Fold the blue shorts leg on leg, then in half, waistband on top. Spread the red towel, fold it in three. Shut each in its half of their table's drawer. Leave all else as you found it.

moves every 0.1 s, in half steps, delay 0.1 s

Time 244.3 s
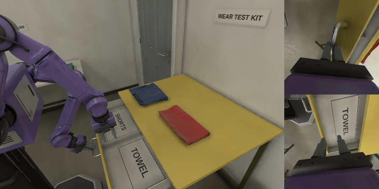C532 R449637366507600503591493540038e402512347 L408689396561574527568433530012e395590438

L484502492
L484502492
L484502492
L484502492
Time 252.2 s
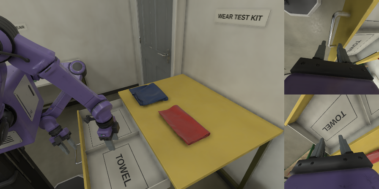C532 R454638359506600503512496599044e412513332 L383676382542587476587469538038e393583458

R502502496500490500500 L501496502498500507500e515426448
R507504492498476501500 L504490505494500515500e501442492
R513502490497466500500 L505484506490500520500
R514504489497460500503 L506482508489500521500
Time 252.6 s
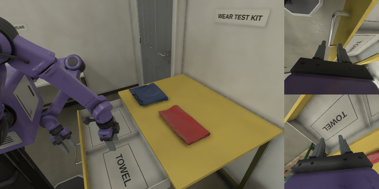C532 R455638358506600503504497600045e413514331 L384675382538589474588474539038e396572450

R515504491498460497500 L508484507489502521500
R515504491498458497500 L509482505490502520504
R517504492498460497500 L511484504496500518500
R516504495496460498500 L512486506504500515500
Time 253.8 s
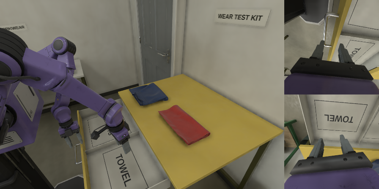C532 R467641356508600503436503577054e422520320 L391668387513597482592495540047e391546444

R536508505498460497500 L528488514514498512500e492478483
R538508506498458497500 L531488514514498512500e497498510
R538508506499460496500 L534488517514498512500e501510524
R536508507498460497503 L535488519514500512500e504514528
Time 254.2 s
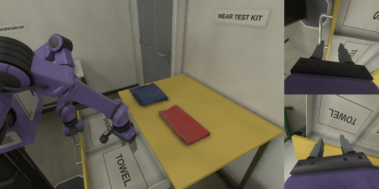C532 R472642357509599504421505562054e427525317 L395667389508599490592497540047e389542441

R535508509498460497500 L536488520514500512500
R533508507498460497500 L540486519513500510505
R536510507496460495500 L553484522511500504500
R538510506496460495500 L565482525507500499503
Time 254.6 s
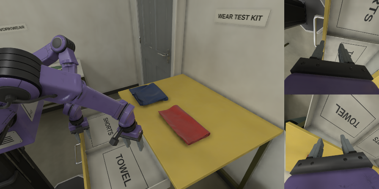C532 R479644358510599505408508538057e431530314 L403664393501600499592500540052e390544445

R537512509496460495500 L581482529504500495500
R536512507496460498500 L592482530502500493500e501514530
R535512509496462498500 L600482531502500493500e502520529
R533510507496464498500 L603482531502500493500e504524525
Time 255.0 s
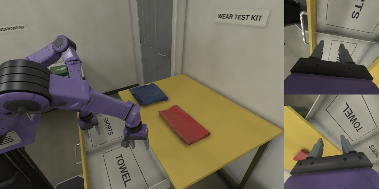C532 R485646360511599505402510515057e434535313 L416661398503600501592497540050e390545449

R531510507498468497500 L604482533504498495500e505524516
R529510508498470497500 L604482533504500495504e507526512
R528510506498472497500 L603484531504500495500e509530508
R526510508498474497500 L603484531502500493500e511534504
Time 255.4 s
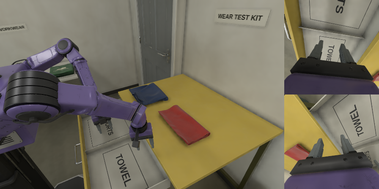C532 R491648361511599505401512495057e437540312 L434658403506600503592494540054e391550453

R525510506498474497500 L603486531
R525508506498474497500 L603486531502500493500
R525508506498474497500 L603486531
R523508507499476498500 L605484530502500493505
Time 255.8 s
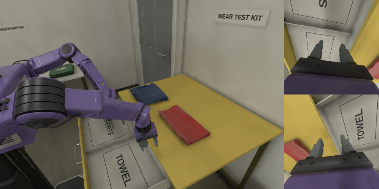C532 R495650362512599505403513479057e439545312 L452656408508600504591491540054e393556453

R523508507499476498500 L605484530
R521508507497478500500 L605484530502500493497
R518508506496480498500 L589488527
R514506505498484497500 L572490520
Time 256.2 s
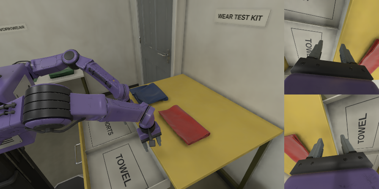C532 R499651363512599506407513466057e441549313 L470653414511599505591488540056e395564448

R510504503499490498500 L544494511
L522496506
hold
hold
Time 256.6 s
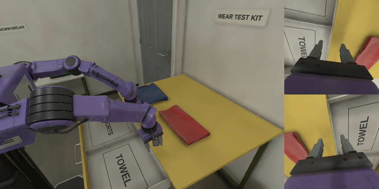C532 R501652363512599505409513460057e442550314 L477652416511599505591487539056e397571442

hold
hold
hold
R499498498
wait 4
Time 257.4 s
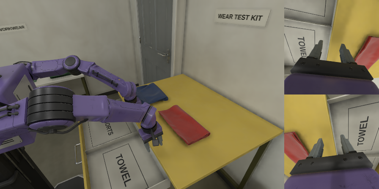C532 R501652363512599505409514460057e442550313 L477652416512599505591487540056e397571443

B506500500
B518500500
B534500499
B547500498
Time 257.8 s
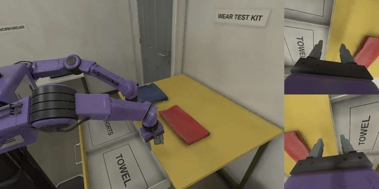C532 R504651365513599506409514460057e445550315 L480651418513599506591486540056e399571444

R509508505 B556500498
B559500499
B558500499
B552500500
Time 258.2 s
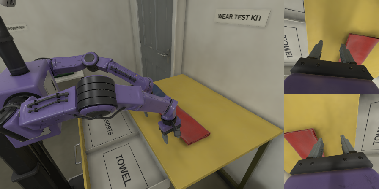C532 R526652375512599505409513460057e464550324 L503652427512599505591487540056e419571452

B542500500
B528500500
B513500500
hold
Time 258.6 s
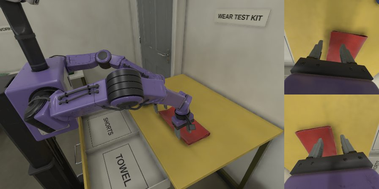C532 R540652381512599505409513460057e480550331 L517653434511599505591487540056e435571460

hold
hold
hold
hold
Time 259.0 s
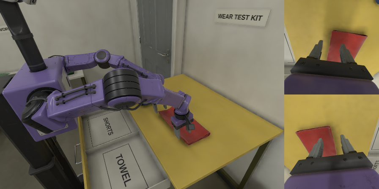C532 R539651380513599506409514460057e481550331 L516652433512599505591487539056e436571460

hold
hold
hold
B504500500
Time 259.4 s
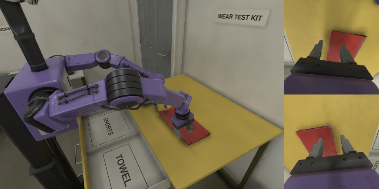C532 R539652381512599505409514460057e481550331 L516652433512599505591487540056e436571460

B513500500
B521500499
B520500498
hold
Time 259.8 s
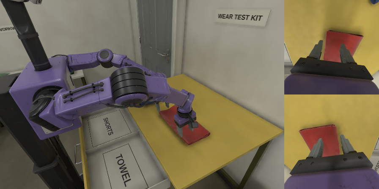C532 R544651384513599506409514460057e485550333 L521652436512599505591487540056e440571462

hold
hold
hold
hold
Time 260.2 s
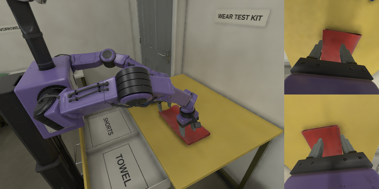C532 R545651383513599506409514461057e488550334 L522652436512599505591487539056e442571463

hold
hold
hold
hold
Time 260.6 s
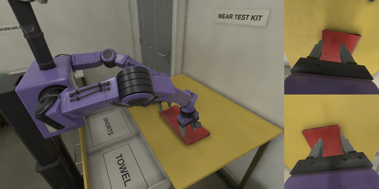C532 R546652384512599505409513460057e487550334 L523652436512599505591487540056e442571463

R496504498 L494504499
R498516501500500500503 L497516500500500500503
R497530500 L494528499
R496536501498500501495 L492534499500500500494
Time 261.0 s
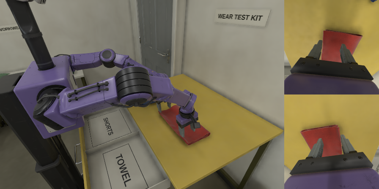C532 R546653384512599505409514460060e488551334 L522653436512599505591487540059e442571463

R492538499 L488538497
R492538499 L488538497498500501497
R493534498 L490532497
R496528498 L493526498
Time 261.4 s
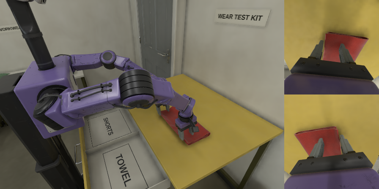C532 R545660383512599505409513460053e489554336 L520660436512599505591487540052e442573463

R497516500
R497508500501500502500
hold
hold
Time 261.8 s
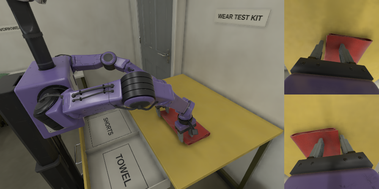C532 R544663383511599505409512460053e489555337 L520662435511599505591488540052e442575463

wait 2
R501502502 L501502502
R501506502 L501506502
R501508502 L500508500
R501508502 L500510500
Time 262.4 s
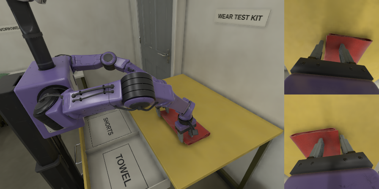C532 R544663383511599505409512460053e490556336 L520663435511599505591488540052e442575462

R500508500 L500508500
R500508500 L500508500
R500510500500500500497 L500508500
R500510500500500500509 L500510500
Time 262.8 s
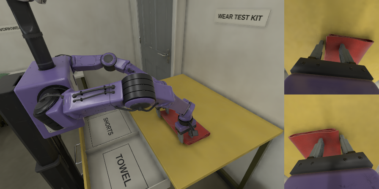C532 R544664383511599505409512460053e490557337 L520664435511599505591488540052e442576462

R500510500 L501510502
R501508502 L501508502
R501510502 L501508502
R501510502 L501508502
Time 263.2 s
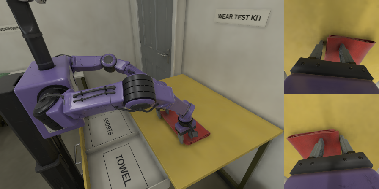C532 R544666383511599505409512460052e490558337 L520666435511599505591488540052e442578461

L501510502
hold
L501508502
hold
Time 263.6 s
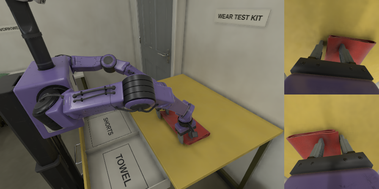C532 R544666384512599505409513460052e490558338 L520666435512599505591487540052e442579461

R502508499
R503508500498500501495 L501508502500500500495
L504508502
R506508501498500501493 L505508504500500503494
R507510502 L507508502
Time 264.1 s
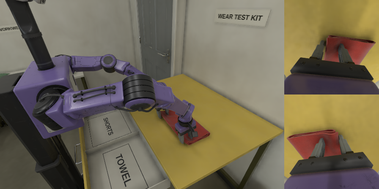C532 R545666384512599505409513460047e490558338 L520667436513599505591486540047e442579461

R507510502500500503495 L507508502500500503495
R508508504 L508508504
R507510502500500503494 L508508504498500501495
R510510503 L508508504
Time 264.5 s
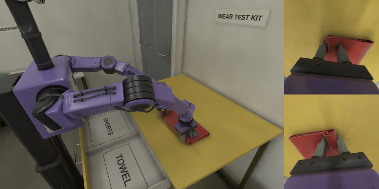C532 R546666384512599505409513460031e490559339 L522666436512599505591487540032e442580459

R510510503498500501495 L508508504498500501494
R510510503 L508510504
R507510502498500501494 L508510504501500502494
R510510503 L508508504
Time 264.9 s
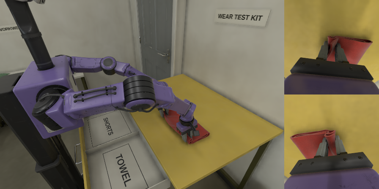C532 R547666385512599505409513460022e491560339 L523666437513599505591487540021e442581459

R510510503501500502493 L508508504500500503494
R510510503 L509510505
R510510503500500503492 L509510505498500501493
R510510503 L508510504
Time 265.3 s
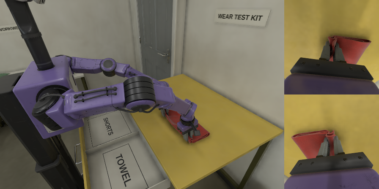C532 R548666385512599506409513460016e491561340 L524666437512599505591487540013e442583457

R510510503498500501492 L508508504501500502494
hold
R506510501500500500493 L505510504501500502494
R504510499500500500493 L504510502500500500494
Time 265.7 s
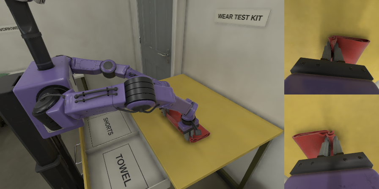C532 R549666386512599505409513460015e491561340 L525666437512599505591487540010e442585455

R504510499500500500493 L501510502498500501495
L501508502498500501495
L501510502498500501495
hold
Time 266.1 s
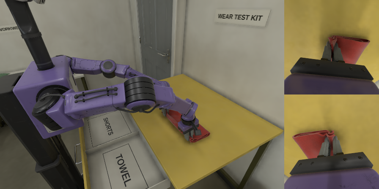C532 R549666386512599505409513460014e491561340 L525666437512599505591487539010e442585455

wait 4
L501508502
R502508499 L501506502
R502506499
R502504499500500503500 L501502502
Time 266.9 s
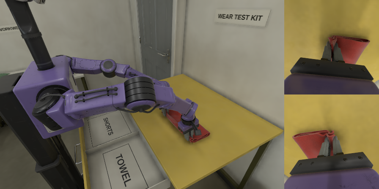C532 R549666386512599505409513460014e491561340 L525666437512599505591487539010e442584456

R502498499498500504500 L501496502500498503500
R498492497 L499490498501498504500
R485486487 L487482490
R470480475 L473478478
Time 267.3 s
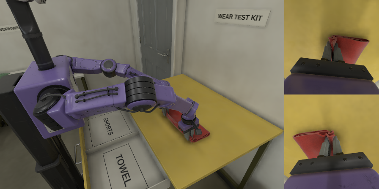C532 R549665385511599505409512460014e491561340 L525665437511599505591488540010e442584456

R457482465 L461480469
R452486461500502503500 L453488463
R451494460 L453494463
R452498461 L453498463500500503500
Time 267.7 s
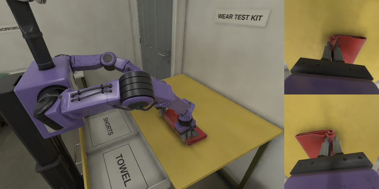C532 R542662380510599505409512460014e489554335 L518662432511599505591488540010e442575460

R452502461 L453500463
R451500460498500501500 L452500461
R449500461e483478465 L451500462e498472507
R449498461498500501500 L451498462498500501500
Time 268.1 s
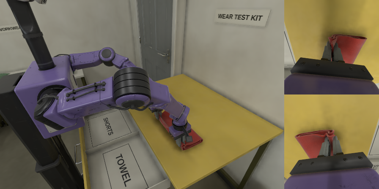C532 R534662373510599505409511460014e486549329 L511662425510599505591489540010e442568461

R449500461 L453500463
R452500461 L455500462
R460500468 L460500468
R468500475500500503500 L469500476
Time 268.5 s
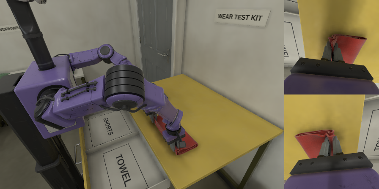C532 R525662367509599504409510460014e483545323 L503662419509599505591490540010e442564461

R481500485 L482500486
hold
hold
hold
